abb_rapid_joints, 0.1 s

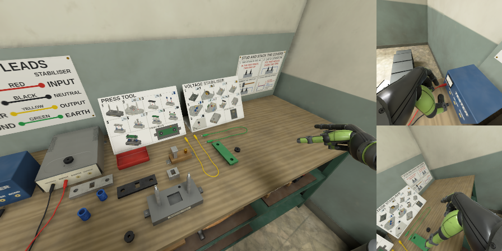R joints 58 91 -53 131 40 -48 132, 492 -330 315, 66 56 -50, 65 -76 0, 72, tips 15 -12 123, 15 106 124, 6 43 74, -10 40 66, -21 39 60. L joints -47 50 65 107 31 -76 111, 251 727 168, 62 20 -76, 43 -89 12, 13, tips 18 -27 107, 17 -67 108, 6 -43 74, -10 -41 65, -22 -39 60. Torso joints 468. Base. Camera 107 8 602, 80 7 -59, 9 -100 0
T_ROB_R: MoveAbsJ [58.1,91.3,-53.0,130.9,40.5,-47.9,132.1], vmax, fine, tool0;
T_ROB_R: g_MoveTo 71.6;
T_ROB_R: Set_thumb [15.1,-12.3,123.0];
T_ROB_R: Set_index [15.3,105.6,123.8];
T_ROB_R: Set_middle [6.3,43.2,74.3];
T_ROB_R: Set_ring [-9.6,40.2,66.0];
T_ROB_R: Set_little [-20.9,38.9,59.8];
T_ROB_L: MoveAbsJ [-46.8,50.0,65.4,107.3,31.2,-76.0,110.7], vmax, fine, tool0;
T_ROB_L: g_MoveTo 12.7;
T_ROB_L: Set_thumb [17.5,-27.4,106.6];
T_ROB_L: Set_index [17.2,-66.9,108.1];
T_ROB_L: Set_middle [6.1,-43.2,74.0];
T_ROB_L: Set_ring [-10.1,-40.7,65.4];
T_ROB_L: Set_little [-21.6,-39.2,59.8];
Set_torso [467.8];
Set_base [0.0,0.0,0.0];

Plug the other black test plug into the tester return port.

T_ROB_R: MoveAbsJ [58.0,91.3,-53.1,130.9,40.3,-47.8,132.2], vmax, fine, tool0;
T_ROB_R: g_MoveTo 71.2;
T_ROB_R: Set_thumb [14.9,-12.0,123.1];
T_ROB_R: Set_index [15.4,105.7,124.1];
T_ROB_R: Set_middle [6.3,43.2,74.6];
T_ROB_R: Set_ring [-9.7,40.2,66.0];
T_ROB_R: Set_little [-21.0,38.6,60.3];
T_ROB_L: MoveAbsJ [-47.3,50.3,56.2,106.8,24.8,-74.3,115.0], vmax, fine, tool0;
T_ROB_L: g_MoveTo 13.2;
T_ROB_L: Set_thumb [17.5,-27.3,106.6];
T_ROB_L: Set_index [17.5,-67.2,108.3];
T_ROB_L: Set_middle [6.1,-43.2,74.2];
T_ROB_L: Set_ring [-10.1,-40.6,65.0];
T_ROB_L: Set_little [-20.8,-39.0,59.1];
Set_base [-0.1,0.0,0.0];
